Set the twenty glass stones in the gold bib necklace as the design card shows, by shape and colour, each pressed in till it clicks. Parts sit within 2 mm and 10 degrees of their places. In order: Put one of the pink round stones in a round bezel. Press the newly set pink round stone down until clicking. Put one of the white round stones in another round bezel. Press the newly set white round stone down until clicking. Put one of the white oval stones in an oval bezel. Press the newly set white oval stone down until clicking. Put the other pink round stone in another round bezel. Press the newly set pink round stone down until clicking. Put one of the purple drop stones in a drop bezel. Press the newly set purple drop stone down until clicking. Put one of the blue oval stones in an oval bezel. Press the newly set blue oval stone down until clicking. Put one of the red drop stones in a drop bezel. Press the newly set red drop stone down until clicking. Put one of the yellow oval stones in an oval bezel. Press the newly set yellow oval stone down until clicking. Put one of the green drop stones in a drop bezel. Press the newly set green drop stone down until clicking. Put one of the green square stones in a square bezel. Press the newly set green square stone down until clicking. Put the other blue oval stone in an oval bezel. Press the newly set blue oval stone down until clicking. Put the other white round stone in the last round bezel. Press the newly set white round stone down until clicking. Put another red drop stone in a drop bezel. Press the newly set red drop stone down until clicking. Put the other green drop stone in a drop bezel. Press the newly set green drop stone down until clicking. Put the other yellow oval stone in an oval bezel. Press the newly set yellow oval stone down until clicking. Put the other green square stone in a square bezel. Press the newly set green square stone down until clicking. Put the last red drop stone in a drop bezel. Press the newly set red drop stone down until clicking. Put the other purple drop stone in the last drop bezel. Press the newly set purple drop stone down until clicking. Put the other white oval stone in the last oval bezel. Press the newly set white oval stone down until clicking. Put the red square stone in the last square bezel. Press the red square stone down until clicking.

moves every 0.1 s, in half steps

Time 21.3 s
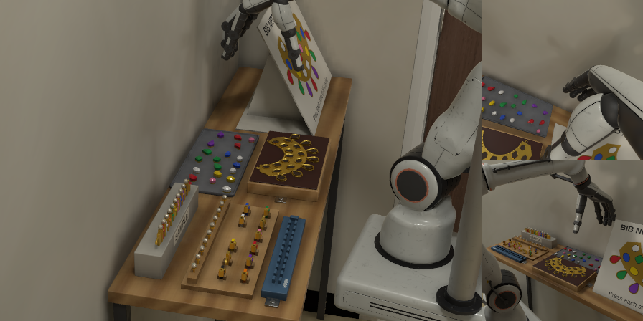C528 R519654665500600500407500537136t521485675i530648677m506649678r482650673l460647646e630616596

hold
B496498503
B486493510
B474486518
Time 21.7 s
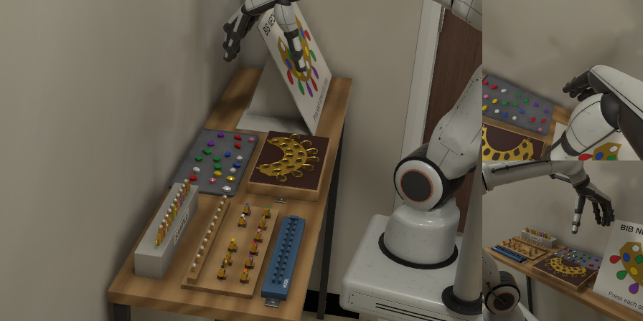C528 R521655663500600500406500535136t521485675i530648677m506649678r482650673l460647646e633616596

B462479526
B455475531
B451473534
B452473534
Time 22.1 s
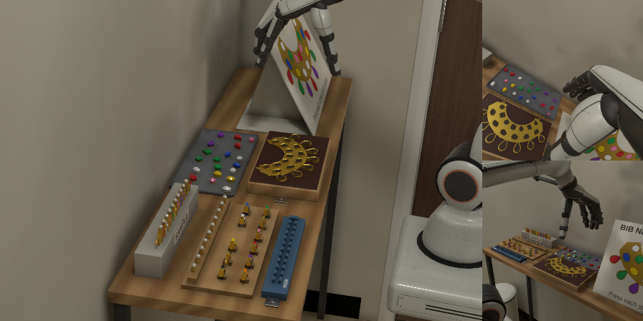C528 R540654657500600500403500526136t521485675i530648677m506649678r482650673l460647646e656616601

B456475532
B464480526
B474486518
B488494509
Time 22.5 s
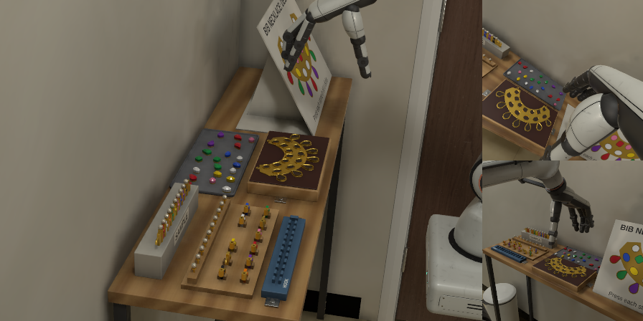C528 R554654654499600500402499519136t521484675i530648677m506649678r482650673l460647646e675616606

hold
hold
hold
hold
hold
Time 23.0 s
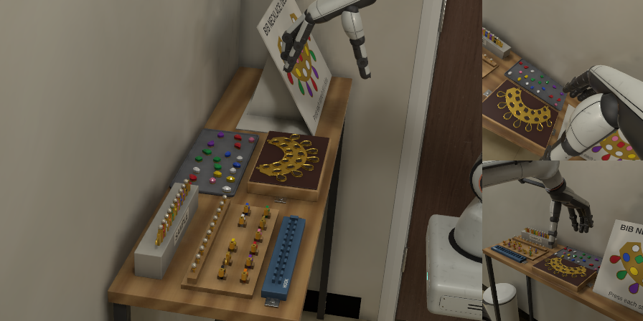C528 R553654653500600500402500519136t521484675i530648677m506649678r482650673l460647646e676616606

hold
hold
Ri498500500m500486500r500495501
Ri495500500m500451489r500467498l502482507
Ri493500499m502422457r502419471l506440504
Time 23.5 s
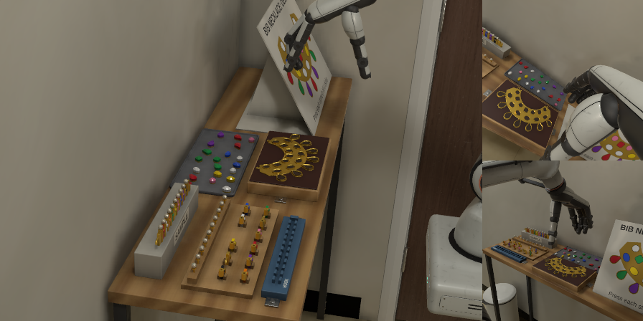C528 R553654653500600500402500519125t521485675i526648677m505615673r482627673l461636651e676616606

Ri494500499m503432436r503417436l510412472
Rm503464447r503448427l508431436
Rr501486451l503469440
Rm500497490r501499482l501497469
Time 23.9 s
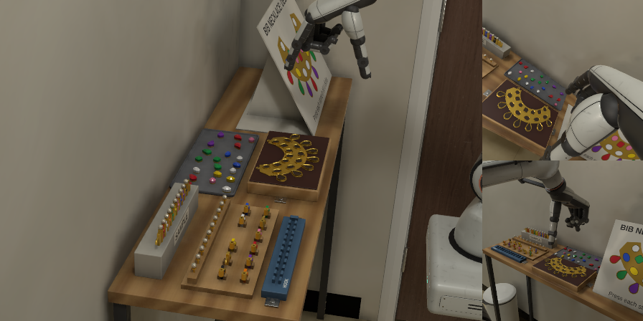C528 R553654653500600500402500519099t521484675i522648676m508561612r485557597l469554591e676616606

Rm500500493r500501496l500502490
Rr500500498
Rl501501496
Rr500500499
hold
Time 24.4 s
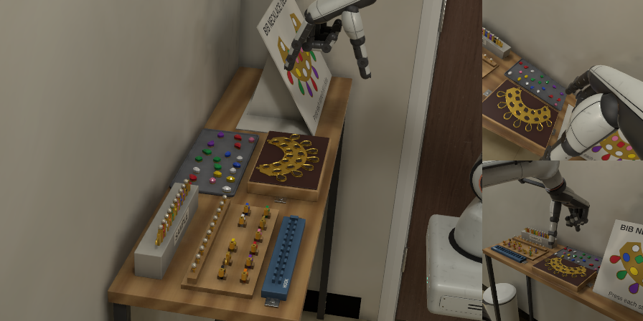C528 R553654653500600500402500519099t521484675i522648676m508562606r486557594l470555585e676616606

hold
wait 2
R493506503500498500500t500502501i499491502
R484512504500496500500t500507501i500485502
R477516507500494500500t500512502i500482502
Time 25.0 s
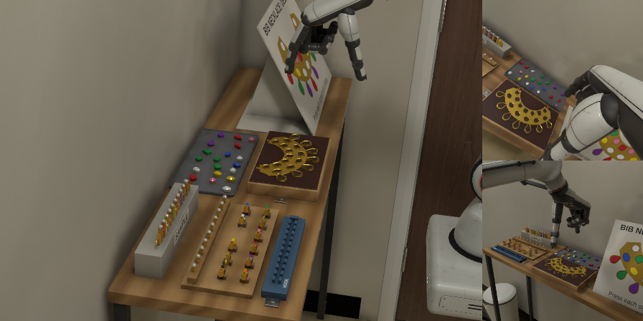C528 R551656654500600500401500517090t521488676i521636678m508562606r486557594l470555585e674615607

R473520509500492500500t500514501i500487500
R461530511500490500500i500488500
R451538513498488501500i500488500
R446544515500486500500t500503498i500487500
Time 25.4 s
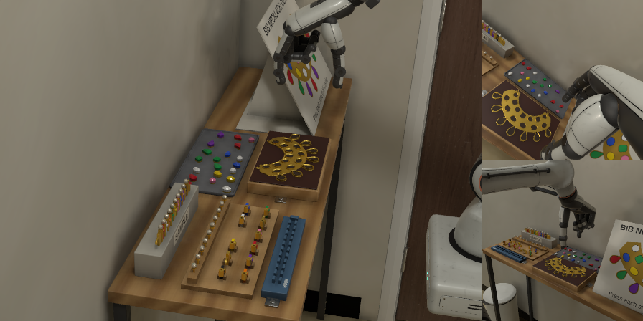C528 R542663657501600499400501508069t522500677i522620678m508562606r486557594l470555585e667612611

R444548516501484502500t500508499i500488494
R442552517501484502500t500511500i500488487
R442554517499486503500t500512500i502488479
R440554518499484503500t500512500i502490485
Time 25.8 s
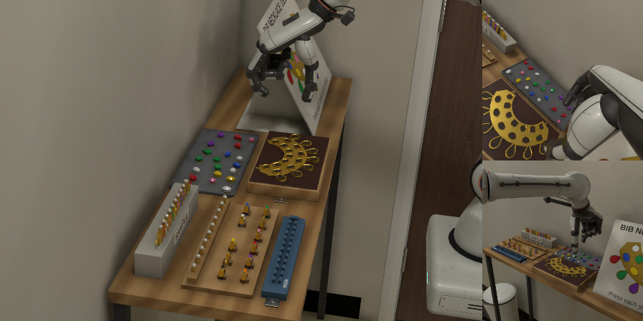C528 R528675660501600499400501496047t522513677i523602660m508562606r486557594l470555585e653610618

R440556518501484502500t500511496i502490492
R442554517500486504500t500510491i501490499
R446556515500486504500t501511483i501494499
R452554515501486502500t501510482i500494500
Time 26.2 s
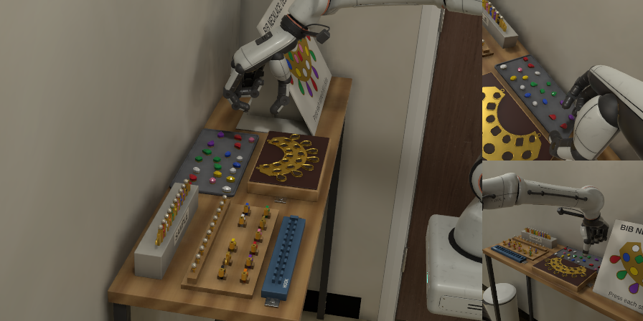C528 R516687664501600500401501484027t523529664i525592657m508561605r486557594l470555585e639610626

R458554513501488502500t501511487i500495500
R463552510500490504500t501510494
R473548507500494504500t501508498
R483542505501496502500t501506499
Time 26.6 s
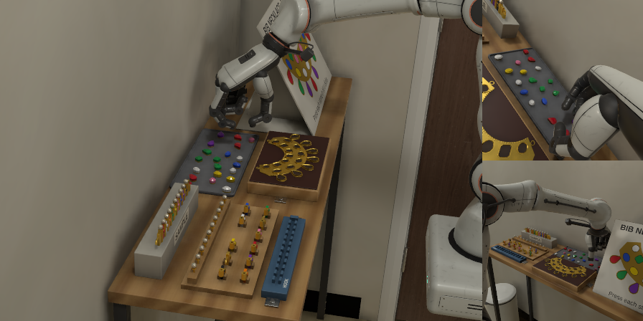C528 R508699666501600500403501477014t524540654i525589657m508561605r486557594l470555585e628612631

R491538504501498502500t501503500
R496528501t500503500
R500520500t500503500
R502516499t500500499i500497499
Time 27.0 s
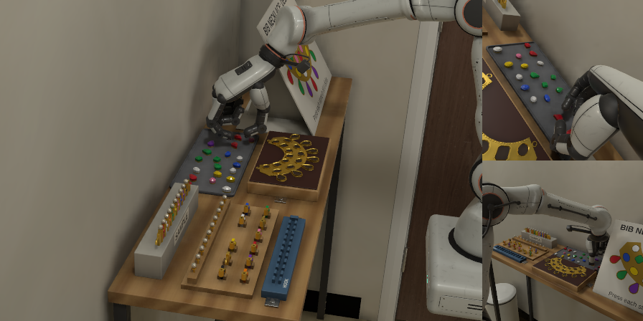C528 R507705666501600500403500476010t524544654i525589657m508561605r486557594l470555585e625613633

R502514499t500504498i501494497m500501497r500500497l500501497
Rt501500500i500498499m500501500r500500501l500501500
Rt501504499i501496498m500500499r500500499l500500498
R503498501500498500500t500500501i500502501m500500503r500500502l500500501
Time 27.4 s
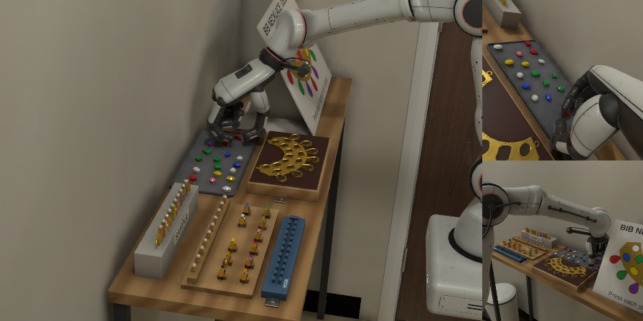C528 R507706666500600500403500476006t525546653i525586655m509561604r486557593l470556583e625613633

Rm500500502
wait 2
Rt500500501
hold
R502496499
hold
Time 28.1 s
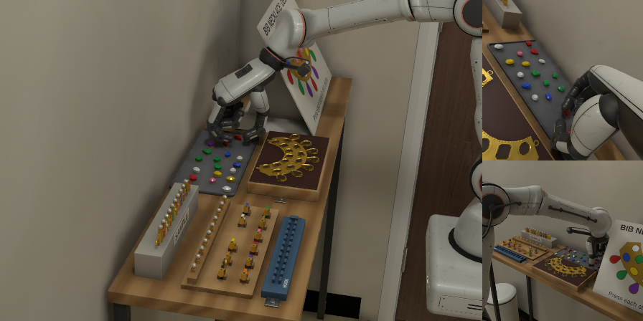C528 R507706667500600500403500476008t525545655i525588657m509561605r486557594l469556584e625613633

hold
hold
R506490498501508502500
R510482498501518502500
R516474498500534500500
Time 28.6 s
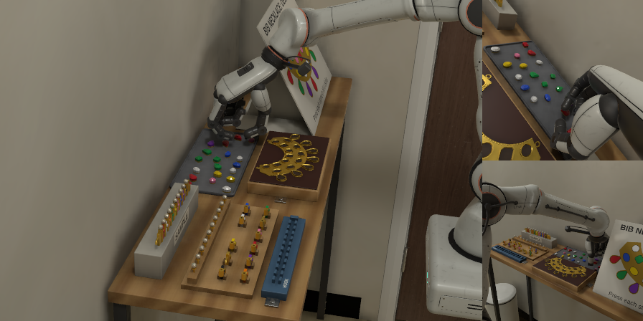C528 R508704666500600500402500482008t525546655i525588657m509561605r486557594l469556584e628612631

R520474496500546500500
R522480496500548500500
R520490496502546499500
R518496497502542499500
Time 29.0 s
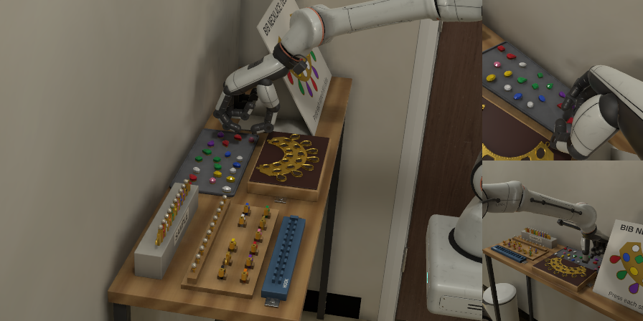C528 R512701666500600499402500518008t525546655i525588657m509561605r486557594l469556584e637610626

R516496498503544501500
R515496500502544499500
R513498501502544499500
R512500502502544499500
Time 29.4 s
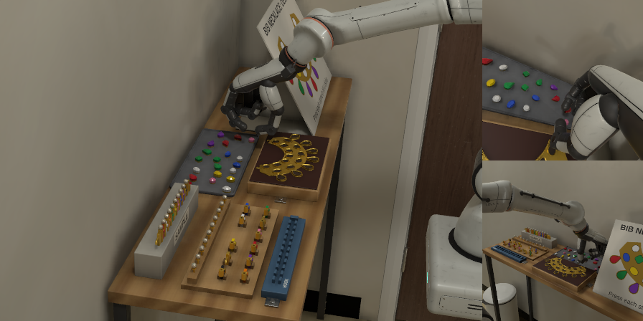C528 R515700666499600499413500550008t525546655i525588657m509561605r486557594l469556584e642610623

R512500504502548499500
R512500508503556497500
R509498511503564497500
R505502517501572497500
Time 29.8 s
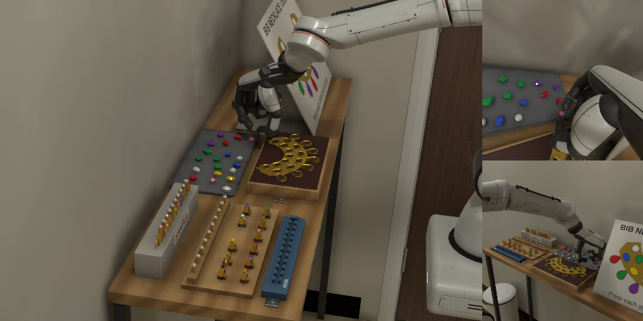C528 R518700667499600499442501581008t525546655i525588657m509561605r486557594l469556584e639610623

R503504523502580499500
R499512524503576497500
R497522520503564497500
R498526516501550497500
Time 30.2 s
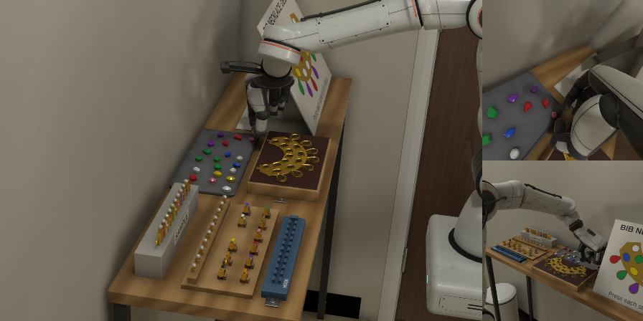C528 R518703672499600500495500600008t525546655i525588657m509561605r486557594l469556584e624612625

R500522511501532497500
R501514508500516496500
R501506504499506498500
hold
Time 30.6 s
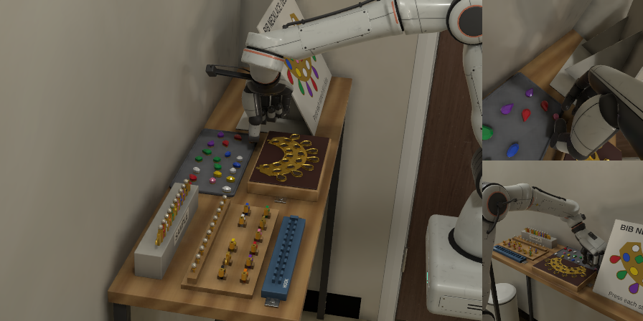C528 R517707674500600500511500599008t525546655i525588657m509561605r486557594l469556584e618614626

hold
hold
R498502501
R496506501
R496508501
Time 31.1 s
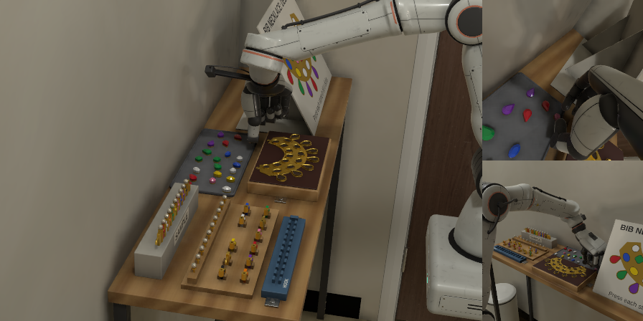C528 R517707674500600500511500599008t525546655i525588657m509561605r486557594l469556584e617615626

R496508501
R498508501
R503508501
R504508500
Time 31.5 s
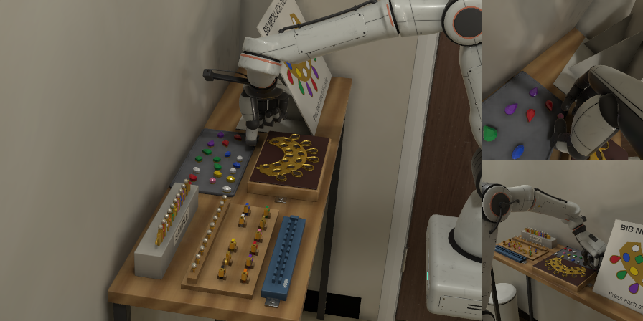C528 R516710674500600500511500599008t525546655i525588657m509561605r486557594l469556584e616615626

R502508499
R500508500
R502508499
R502498499
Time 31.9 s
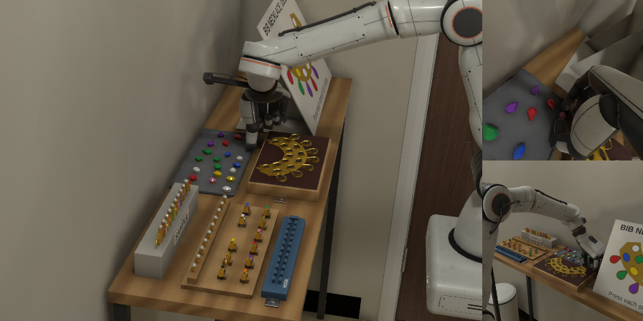C528 R516711674500600500511500599007t525546655i525587656m509561605r486557594l469556584e615615626

Ri499501501
hold
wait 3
Rt500501500i500499500
R503498501t500505500i501495500
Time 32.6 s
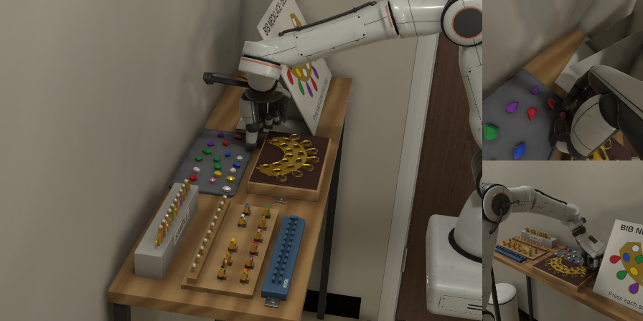C528 R516711674500600500511500599007t525546655i525588657m509561605r486557594l469556584e615615626

R503496501
R503496501t500504500i501495500
Rt499503500i500495500
Rt500502500i500495500
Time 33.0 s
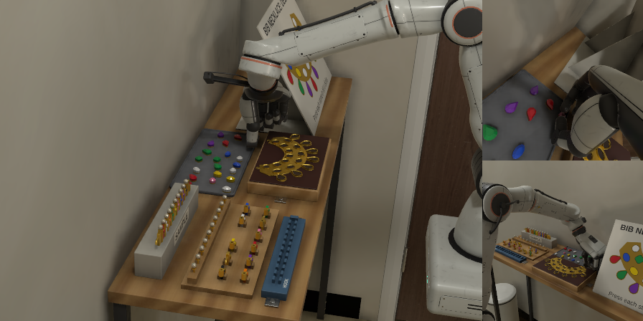C528 R516711674500600500511500599000t524551655i526582657m509561605r486557594l469556584e615615626

Rt500503500i500498500
Rt500500498i500498498m500500499r500500499
Rt500501498i500497498m500500496r500500496l501500497
Rm500499495l501501496
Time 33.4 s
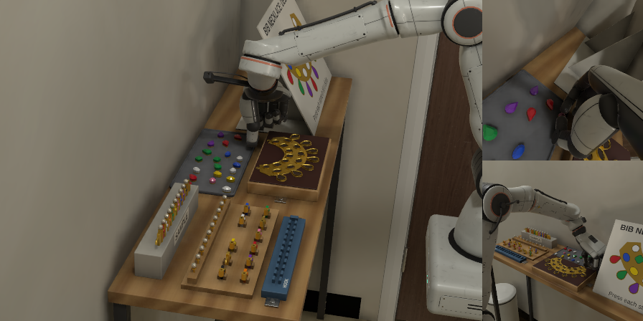C528 R516711674500600500511500599000t524551654i526580656m509562603r486557592l470556583e615615626

Rt501503499i501497499m500500495r500500496
Rm500500495r500500496l501501497
Rm500500496r500500496l500501497
R502496499m500500496r500501496l500501497
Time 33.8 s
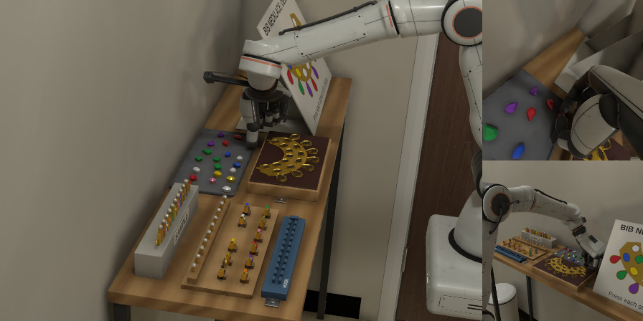C528 R516711674500600500511500599000t525551654i526580656m509561597r486557587l470557578e615615626

R502482499502498499500
R507462495502492499500m500501498r500502498l500500498
R526436472500476500500
R545422452500460500500
